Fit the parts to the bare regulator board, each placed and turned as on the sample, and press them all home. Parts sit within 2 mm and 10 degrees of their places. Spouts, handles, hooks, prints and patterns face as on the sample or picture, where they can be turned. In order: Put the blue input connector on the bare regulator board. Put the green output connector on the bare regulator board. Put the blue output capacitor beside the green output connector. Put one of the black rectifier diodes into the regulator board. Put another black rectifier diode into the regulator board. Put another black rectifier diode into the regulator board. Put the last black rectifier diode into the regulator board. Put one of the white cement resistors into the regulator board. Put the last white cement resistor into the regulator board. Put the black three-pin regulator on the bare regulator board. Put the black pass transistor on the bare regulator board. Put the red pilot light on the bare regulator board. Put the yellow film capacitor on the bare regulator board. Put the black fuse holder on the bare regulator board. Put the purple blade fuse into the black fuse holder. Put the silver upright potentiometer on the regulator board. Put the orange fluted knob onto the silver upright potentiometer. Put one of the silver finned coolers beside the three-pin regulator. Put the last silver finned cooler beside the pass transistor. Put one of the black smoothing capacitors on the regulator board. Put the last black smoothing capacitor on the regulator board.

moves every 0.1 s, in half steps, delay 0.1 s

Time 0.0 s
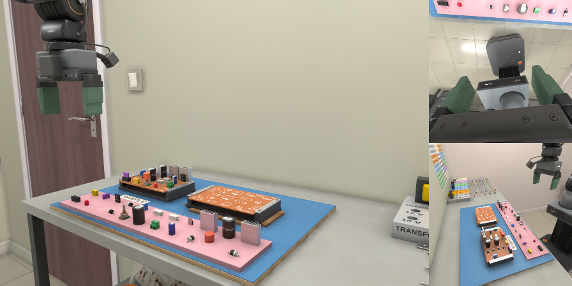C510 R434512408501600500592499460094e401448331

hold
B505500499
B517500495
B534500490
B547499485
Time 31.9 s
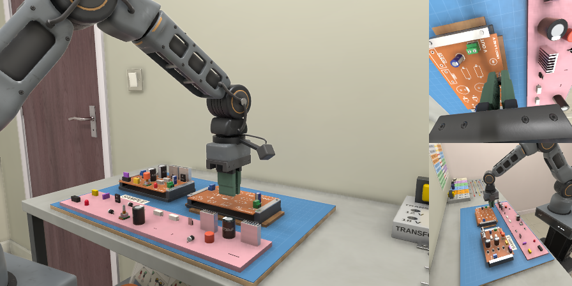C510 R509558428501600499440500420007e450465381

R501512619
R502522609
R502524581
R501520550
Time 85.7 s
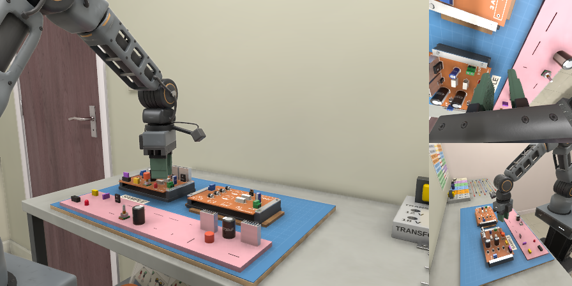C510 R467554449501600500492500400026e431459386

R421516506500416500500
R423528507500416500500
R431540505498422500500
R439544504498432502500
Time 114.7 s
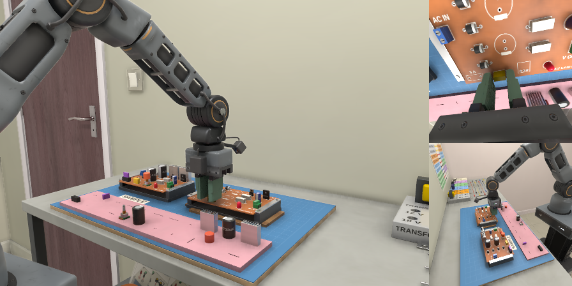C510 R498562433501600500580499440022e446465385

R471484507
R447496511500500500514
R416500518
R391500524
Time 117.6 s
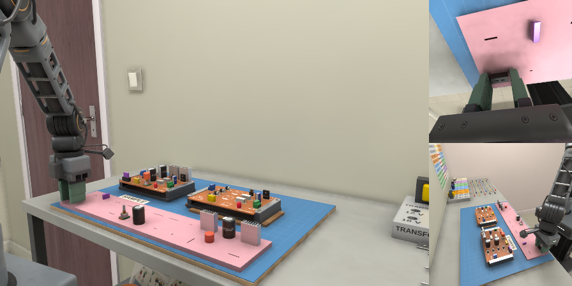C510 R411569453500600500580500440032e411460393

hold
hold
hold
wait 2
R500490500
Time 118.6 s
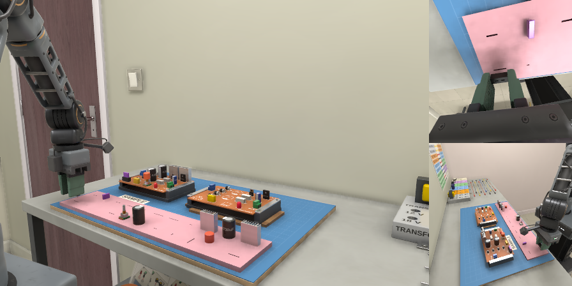C510 R412564453501600500580500440025e411459390

R555474491
R590488487
R614496481
R627500478
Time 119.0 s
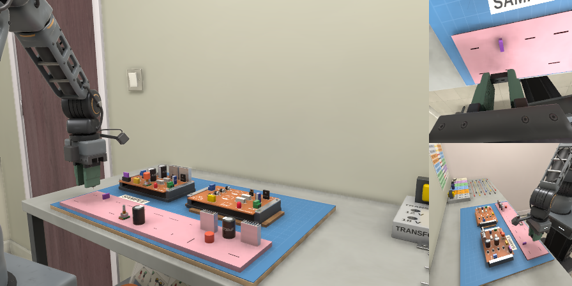C510 R425559451500600500580500440025e415456386

R633500479
R635500479
R637502477
R637500477
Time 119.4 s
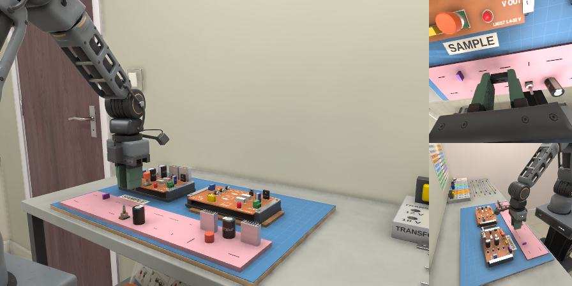C510 R453559446500600500580500440025e424457385

R633502479
R628504480
R614510481
R586512486
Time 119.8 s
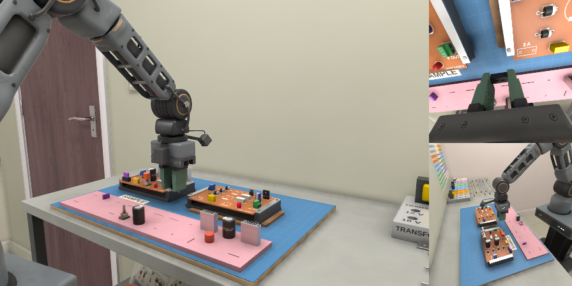C510 R480560441500600500580500440025e436460385

R553514491
R524510496
hold
hold
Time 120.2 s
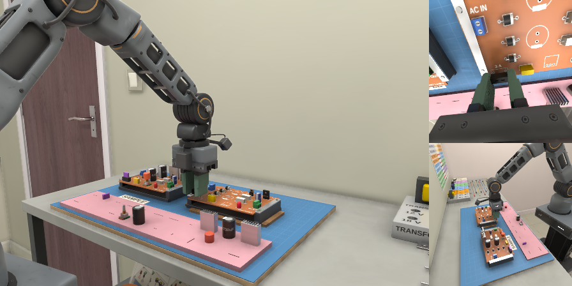C510 R489562439501600500580499440025e443464387

hold
R500502502
R500504502
R500506502
R500508500
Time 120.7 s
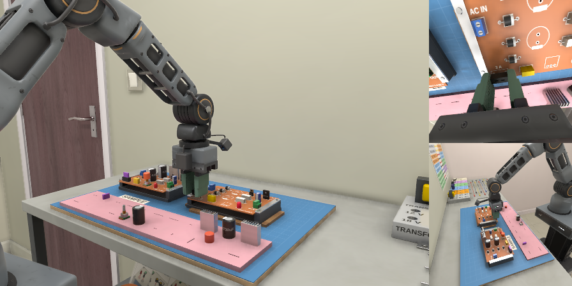C510 R489562439501600500580499440025e443464387

R500514500
R500518500
R500522500
R500522500
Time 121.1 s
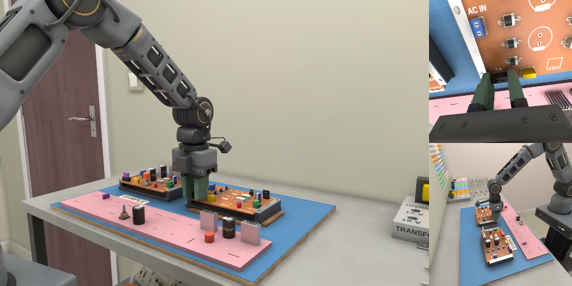C510 R489564439501600500580499440025e443465387

R500522500
hold
hold
R500512500
R500504500498500502510
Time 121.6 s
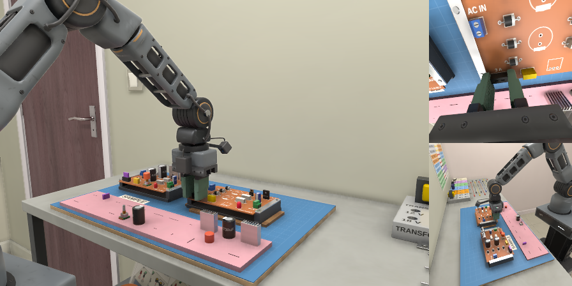C510 R489564439501600500580499440025e443465388

R500502500500500500505
R500500500500500500500
hold
hold
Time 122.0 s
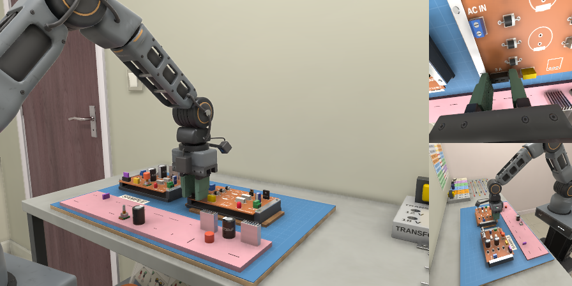C510 R489564439501600500580499440030e443465387

R500500500
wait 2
R500490500
R498478502
R489462505500492500500
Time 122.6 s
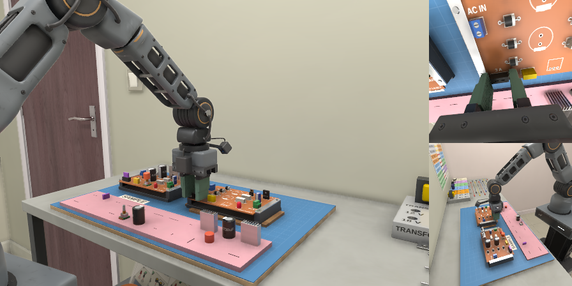C510 R489564439500600500580499440030e443465387

R473452507500478500500
R446456517500458500500
R419472524500438500500
R398488532500424500500
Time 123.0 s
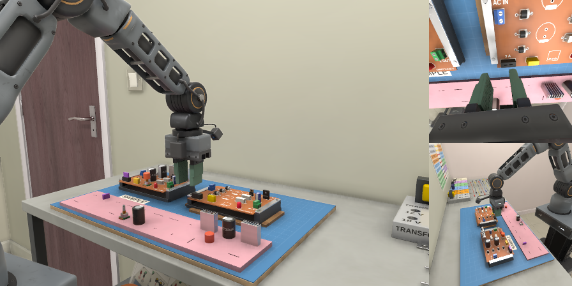C510 R484555441501600500588499453030e438461385

R390498536500416500500
R386504535500412502500
R386512535500412502500
R386526535500414500500
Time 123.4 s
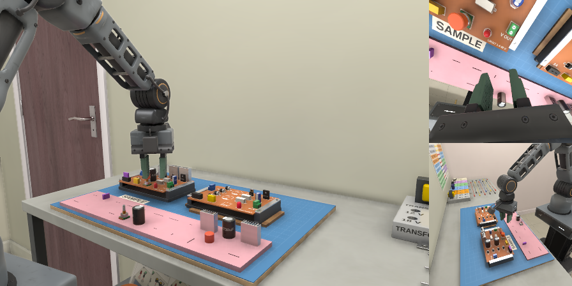C510 R461554449501600500599499510030e429458385

R388538535500416500500
R401546531500424502500
R417548526500436502500
R444538517500456502500
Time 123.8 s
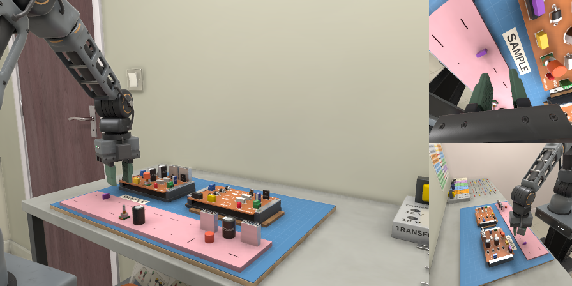C510 R439561456501600500576499565030e421460391

R471524509500476500500
R489510505502490500500
R498504502
R500500500
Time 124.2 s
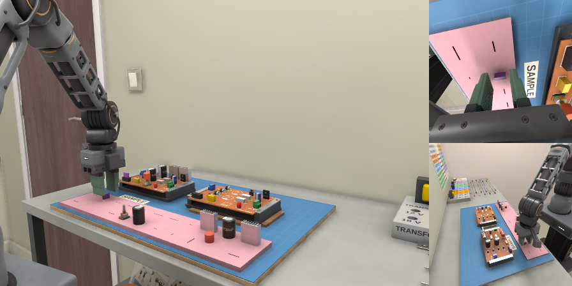C510 R431566459501600500560500580030e419462395

hold
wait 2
R500502500
R500506500500502500495
R500512500
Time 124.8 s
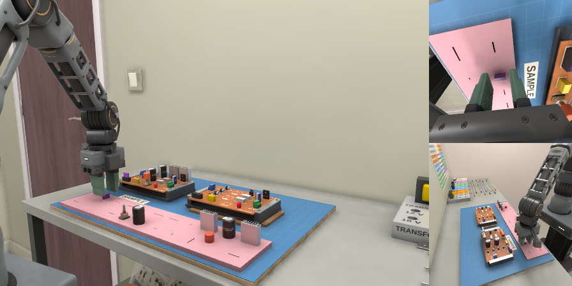C510 R431567459501600500560499580030e419462395

R500516500
R500514500
R500510500
hold
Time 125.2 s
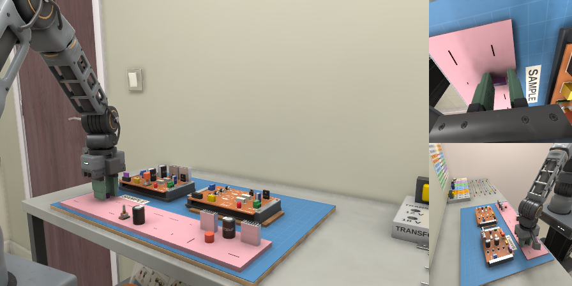C510 R431569459501600500561499580025e419463396

hold
R500500500500500500475
hold
hold
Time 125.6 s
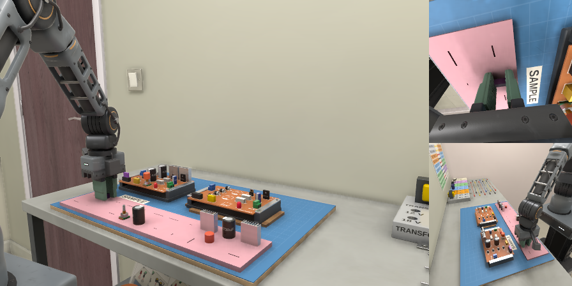C510 R430570459501600500561500580018e419463396

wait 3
R500496500
R500492500
R500486500
R500480500
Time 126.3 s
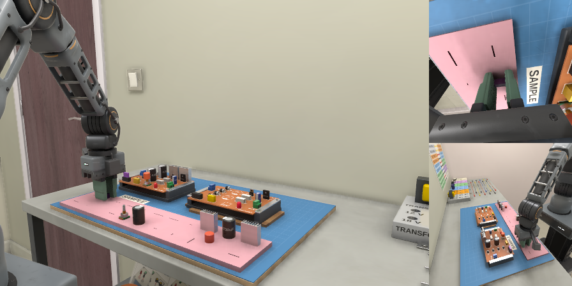C510 R430570459501600500561500580018e419463396

hold
hold
R500476500
hold
hold
R500474500
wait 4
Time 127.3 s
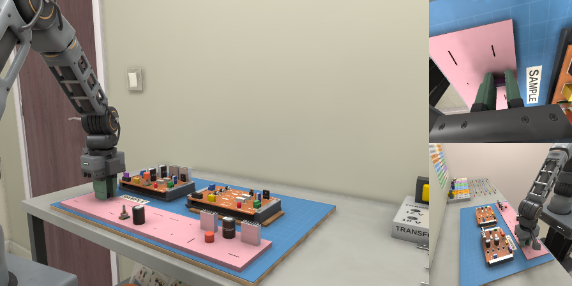C510 R430569459501600500561500580018e419463396

hold
hold
hold
hold
R500474500
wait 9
R500474502
hold
hold
hold
hold
hold
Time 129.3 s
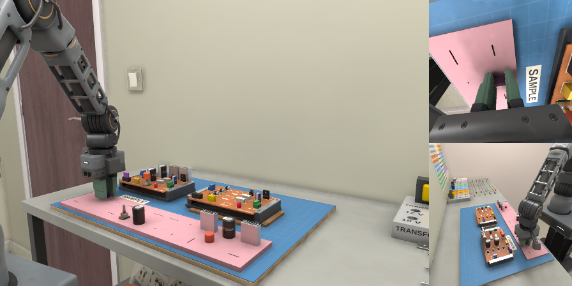C510 R430569459501600499561500580018e419463396

R500474502
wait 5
R500474502
hold
hold
R500474502
hold
hold
hold
R500474502
hold
hold
hold
R500474502
hold
R500472502
hold
hold
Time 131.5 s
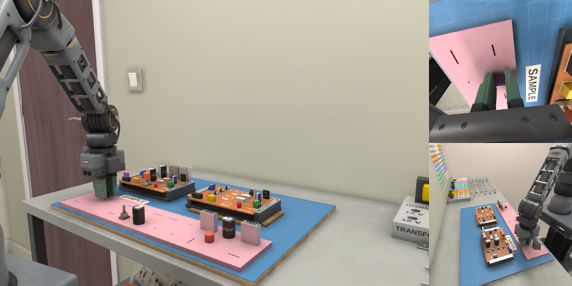C510 R430568459501600499561500580018e419463396

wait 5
R500474500
hold
R500472500
hold
hold
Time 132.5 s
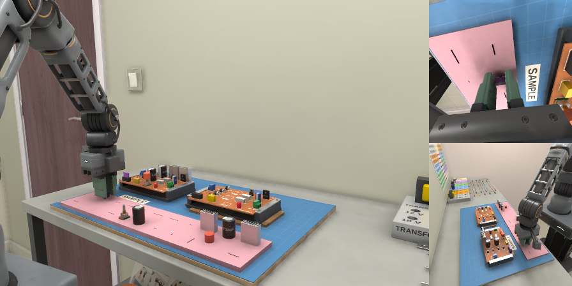C510 R430568459501600500561500580018e419462395

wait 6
R500474500
R500472500
hold
hold
hold
hold
hold
R500474500
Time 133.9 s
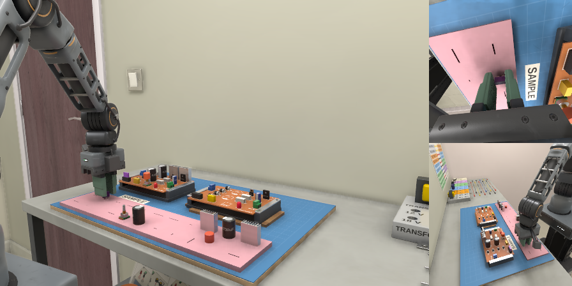C510 R430567459501600500561500580018e419462395

hold
hold
hold
R500472500
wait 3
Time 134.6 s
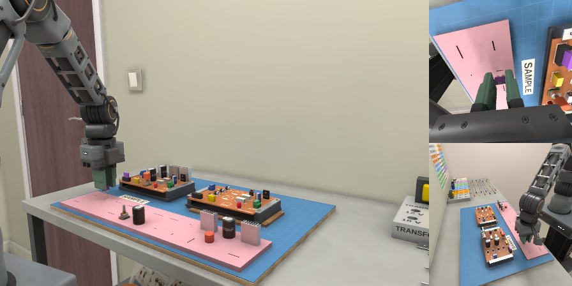C510 R430563459501600501561499580018e418461393

hold
R500500498
hold
hold
hold
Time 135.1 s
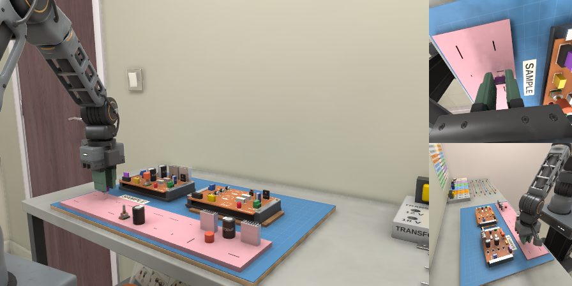C510 R430564459501600500561499580018e418461393

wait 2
R512490497500510500500
R529478493500522500500
R558460483500542500500
R581450476500558500500
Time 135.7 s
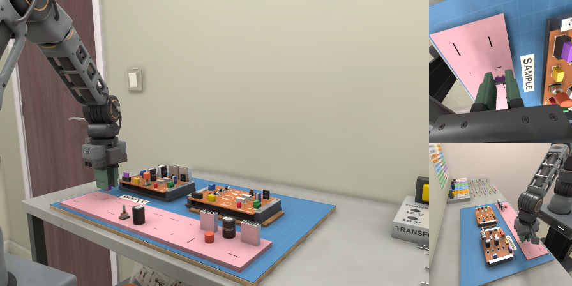C510 R433562458501600500566499575018e419460392

R599456471500572500500
R605472470498580500500
R610488468498582500500
R610496468500580500500
